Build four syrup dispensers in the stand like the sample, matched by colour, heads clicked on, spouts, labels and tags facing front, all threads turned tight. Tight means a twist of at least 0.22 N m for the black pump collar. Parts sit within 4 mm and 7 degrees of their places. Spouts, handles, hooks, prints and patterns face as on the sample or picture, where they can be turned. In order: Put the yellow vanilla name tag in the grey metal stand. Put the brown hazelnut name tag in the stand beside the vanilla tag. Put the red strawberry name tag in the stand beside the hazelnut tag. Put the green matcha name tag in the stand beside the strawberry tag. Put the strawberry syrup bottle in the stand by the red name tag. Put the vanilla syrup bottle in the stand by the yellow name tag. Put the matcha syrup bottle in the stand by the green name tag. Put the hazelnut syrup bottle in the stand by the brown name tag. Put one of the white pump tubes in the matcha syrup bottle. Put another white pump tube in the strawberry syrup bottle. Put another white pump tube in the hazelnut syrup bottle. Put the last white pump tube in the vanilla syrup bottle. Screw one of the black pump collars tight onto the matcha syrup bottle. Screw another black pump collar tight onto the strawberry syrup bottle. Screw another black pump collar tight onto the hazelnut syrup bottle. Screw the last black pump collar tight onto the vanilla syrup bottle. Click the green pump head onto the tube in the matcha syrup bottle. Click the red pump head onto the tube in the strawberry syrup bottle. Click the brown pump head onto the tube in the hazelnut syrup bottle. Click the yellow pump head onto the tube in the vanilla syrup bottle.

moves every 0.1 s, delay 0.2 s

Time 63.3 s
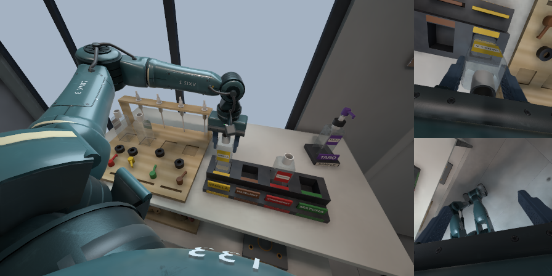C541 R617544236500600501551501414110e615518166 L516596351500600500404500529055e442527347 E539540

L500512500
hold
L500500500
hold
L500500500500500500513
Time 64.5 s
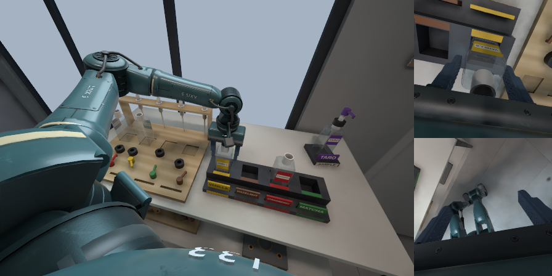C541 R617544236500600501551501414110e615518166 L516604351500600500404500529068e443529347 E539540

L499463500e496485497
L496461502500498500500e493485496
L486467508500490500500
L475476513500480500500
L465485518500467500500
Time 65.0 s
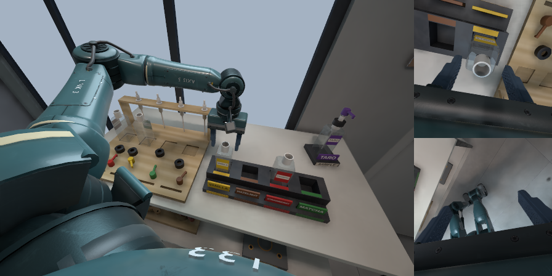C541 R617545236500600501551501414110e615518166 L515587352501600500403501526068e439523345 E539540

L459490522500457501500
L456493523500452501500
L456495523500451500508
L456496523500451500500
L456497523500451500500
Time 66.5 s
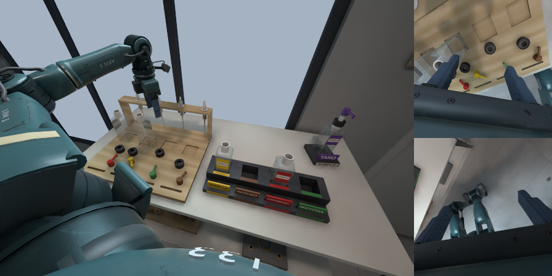C541 R617545236500600501551501414110e615518166 L443578391500600500577499436076e405535327 E539540

L471515516501475500500
L485517509500490500500
L494511503500497500500
L499504501
hold
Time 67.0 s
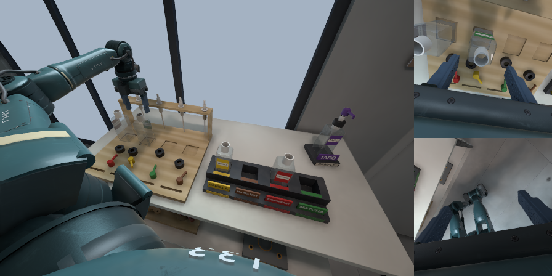C541 R617545236500600501551501414110e615518166 L429584398500600500596500472076e405535327 E539540

hold
L501511500
L501523500500501501500
L500533500
L501536500
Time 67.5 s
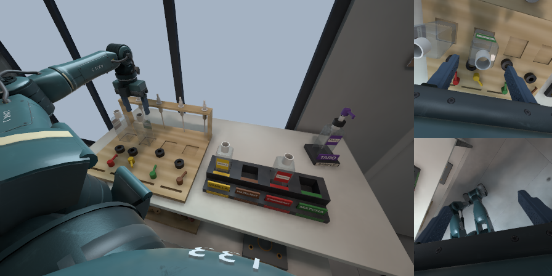C541 R617545236500600501551501414110e615518166 L429588398500600500596500472076e404536327 E539540

L500530500
L500520500
L500510500
hold
hold
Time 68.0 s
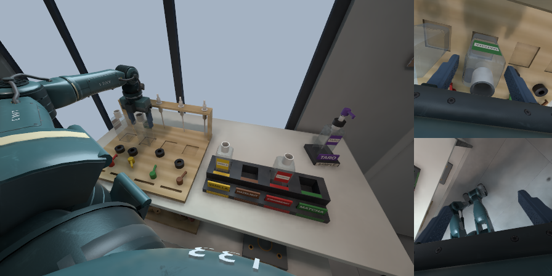C541 R617545236500600501551501414110e615518166 L429603398499600500596501471076e405537327 E539540

L500499500501500500460
L500499500501500500460
L500500500500500500460
L500500500500500500460
L500500500500500500460
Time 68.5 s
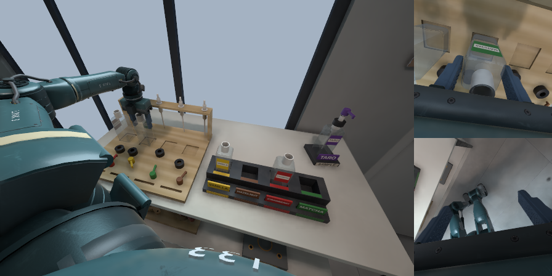C541 R617545236500600501551501414110e615518166 L429603398500600501596501471056e405537327 E539540

L500500500500499500490
L500500500500500500490
L500500500500500500490
hold
hold
hold
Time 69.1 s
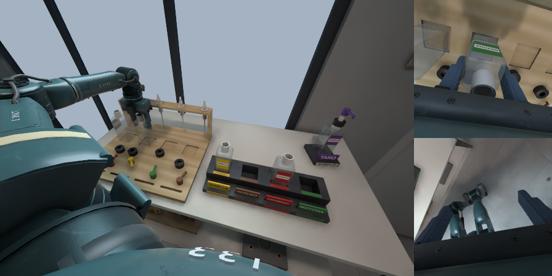C541 R617545236500600501551501414110e615518166 L429603398500600501596501472055e405537327 E539540

hold
L501490500
L505479499500501500500
L518475496500504500500
L532478494499508500500
L546483492499516500500
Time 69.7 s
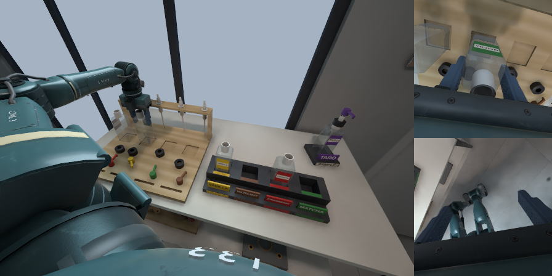C541 R617544236500600501551501414110e616518166 L433596397500600501595500469055e405537327 E539540

L556488490500524500500
L560492489500529500500
L560494489500532500500e523492517
L560496490500532500500e527490519
L561496490499532499500e530492519
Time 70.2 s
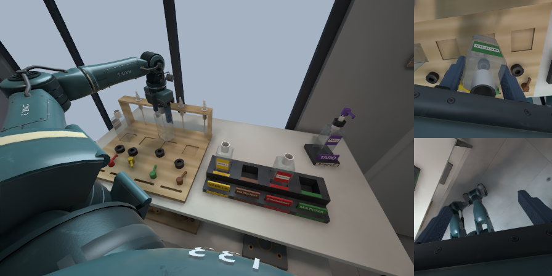C541 R617545236500600501551501414110e615518166 L462590391499600501572501430055e413534334 E539540

L561497489499532499500e534493519
L560497489500532500500e537493518
L560496490500532500500e540492516
L560496489500532499500
L560496489500532499500
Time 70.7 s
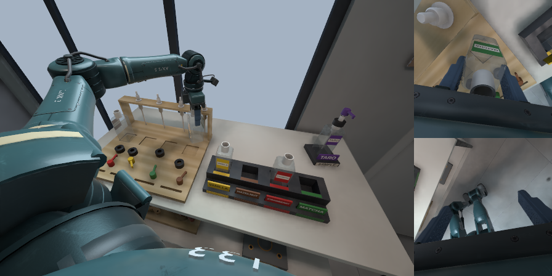C541 R617545236500600501551501414110e615518166 L496588386499600500518500402055e433529344 E539540

L560496490500532500500
L561496490500532500500
L561496489500532500500
L560496489500532499500
L560496489500532499500
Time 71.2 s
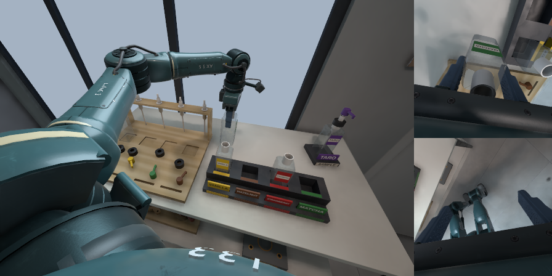C541 R617544236500600501551501414110e615518166 L530586380499600500457500410055e461528349 E539540

L560496487501532499500
L559496484501532500500
L557496480501532500500
L555496475500532500500
L550496467500533499500
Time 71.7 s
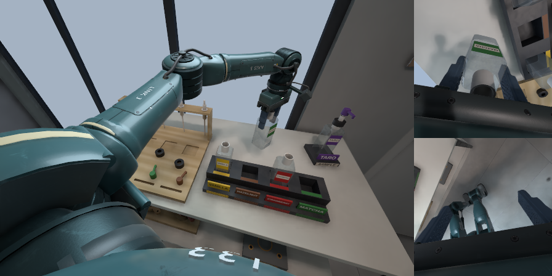C541 R617544236500600501551501414110e615518166 L562584371500600500413500451055e493529341 E539540

L544497458500533499500
L534497451500532500500
L525499446500531500500
L518504445500526500500
L514510449500518500500
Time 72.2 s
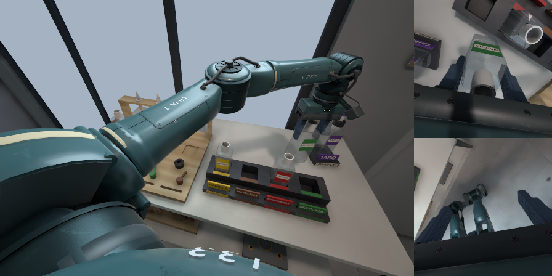C541 R617545236500600501551501414110e615518166 L584582347500600501401500510055e511529329 E539540

L510516466500510500500
L505519483499504500500
L501512494
L500504499
hold
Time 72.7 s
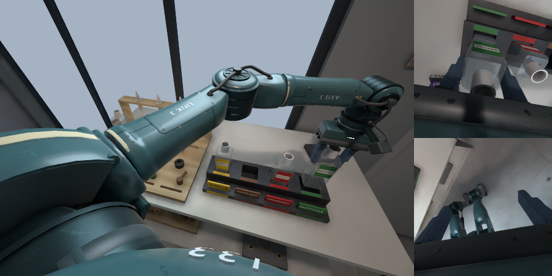C541 R617544236500600501551501414110e615518166 L589590331500600500404500529055e513532327 E539540

hold
L500506500
L499513500
L500520500
L500524500e501508499
L500524500
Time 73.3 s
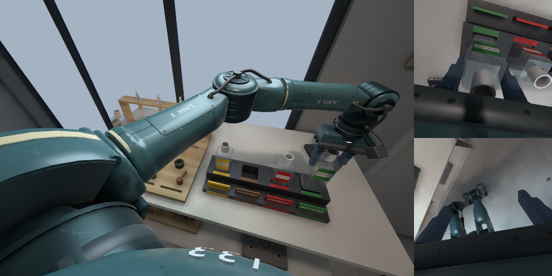C541 R617544236500600501551501414110e615518166 L588595331500600500404500528055e513535327 E539540

L500520500
L500512500
hold
L500500500
hold
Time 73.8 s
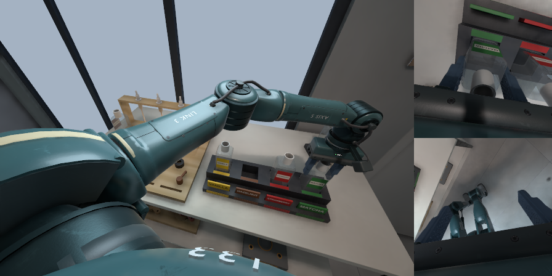C541 R617544236500600501551501414110e615518166 L588603331500600500404500528055e514538327 E539540

L500500500500500500513
hold
hold
hold
hold
hold
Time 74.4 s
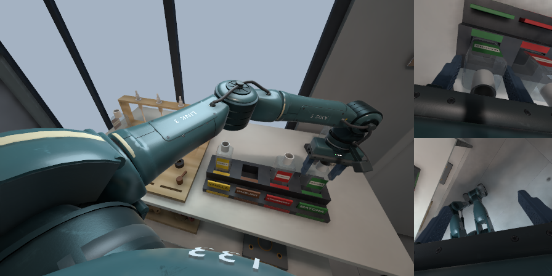C541 R617544236500600501551501414110e615518166 L588603331500600500404500528068e514538327 E539540

L500487500
L500472500
L497460501
L492457503
L478465509500498500500
L463477514500495500500
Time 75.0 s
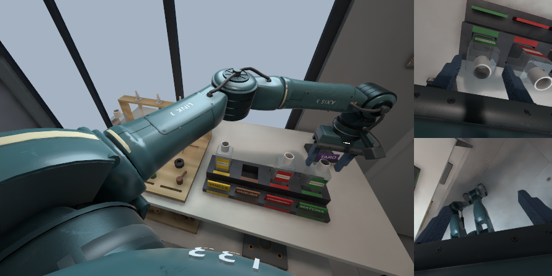C541 R617544236500600501551501414110e615518166 L587588332500600500404500528068e511530329 E539540

L450487520500491500500
L443492523499487500500
L439496524499485500500
L439498524500484501500
L439499524500483501500
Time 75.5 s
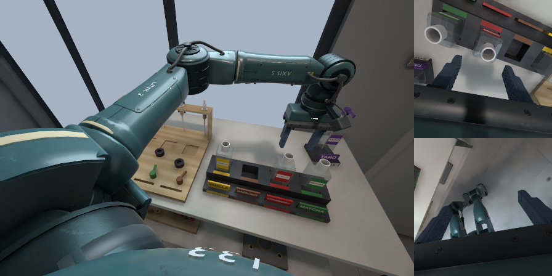C541 R617544236500600501551501414110e615518166 L560580342501600500400501510068e484524344 E539540

L439499524500483501508
L439499524499484501500e442501504
L439499524499484500500e443501499
L439499524500484500500e444502494
L439499524500484501500
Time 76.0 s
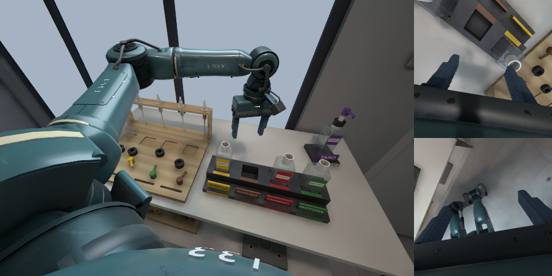C541 R617545236500600501551501414110e616518166 L523580357501600500403501476076e451525348 E539540

L439499524500484501500
L440499524500484501500
L440498524500484501500
L440498524500484500500
L440499524500484500500
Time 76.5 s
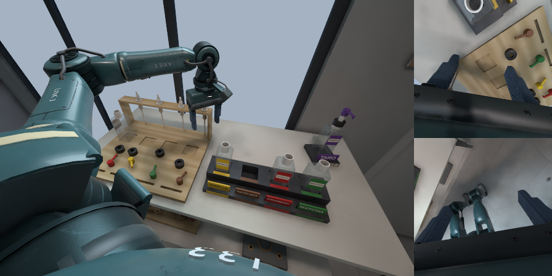C541 R617545236500600501551501414110e615518166 L493579369500600500413500450076e423529340 E539540

L440499524500485501500
L440498524500484501500
L440498523500484501500
L440499523501484500500
L440499523500484500500
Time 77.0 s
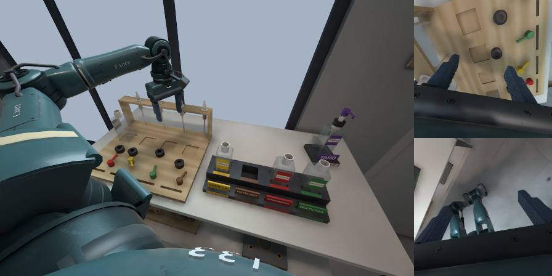C541 R617545236500600501551501414110e615518166 L460578382500600500433500426076e407534329 E539540

L440498524500484501500
L441499525500485501500
L440500524501485501500
L440501524501485501500
L442506524500487501500
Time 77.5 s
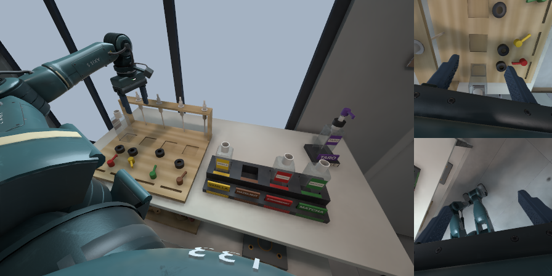C541 R617545236500600501551501414110e615518166 L426577395500600500458500409076e403536325 E539540

L448510522500490500500
L464516516501495500500
L481518509501498501500
L493512505
hold
